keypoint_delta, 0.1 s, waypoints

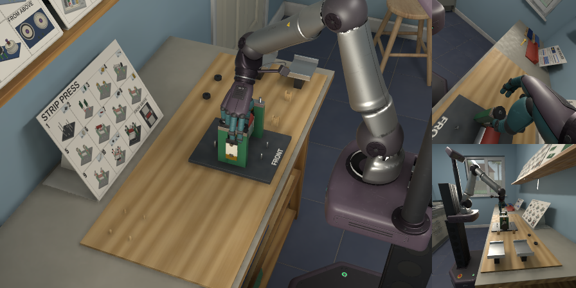R 70 1067 1273, 0 100 0, -38 0 -93, 57, tips 14 9 124, 24 81 126, 7 81 125, -10 41 66, -21 39 60. Base. Camera 1237, 0 66 75, 100 0 0

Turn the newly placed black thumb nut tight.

R509500486495499487506499514t502508500i500501500m500500500r500500500l500500500 B500500500
